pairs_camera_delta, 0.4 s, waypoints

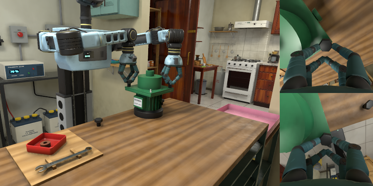R -64 -72 1024, -3 97 25, -89 9 -44, 23, tips 17 -20 130, 19 19 131, -19 3 129, -19 -6 129. L 161 -57 991, -3 97 25, 99 -1 14, 25, tips 21 20 130, 19 -22 131, -19 -9 128, -19 0 128. Base. Camera 1253, 3 -97 -25

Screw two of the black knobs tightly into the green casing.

R: position x=-2 y=-1 z=-1 rotation rx=+0.1 ry=-5.5 rz=-1.2 grip=+4 thumb thumb_x=+0 thumb_y=-3 thumb_z=+0 index index_x=+0 index_y=+3 index_z=+0 middle middle_x=+0 middle_y=+3 middle_z=+0 ring ring_x=+0 ring_y=-3 ring_z=+0 | L: position x=+2 y=-1 z=+2 rotation rx=+0.1 ry=-6.6 rz=-1.6 grip=+4 thumb thumb_x=+0 thumb_y=+4 thumb_z=+0 index index_x=+0 index_y=-3 index_z=+0 middle middle_x=+0 middle_y=-3 middle_z=+0 ring ring_x=+0 ring_y=+3 ring_z=+0 | base forward=+0 left=+0 turn_left=+0.0
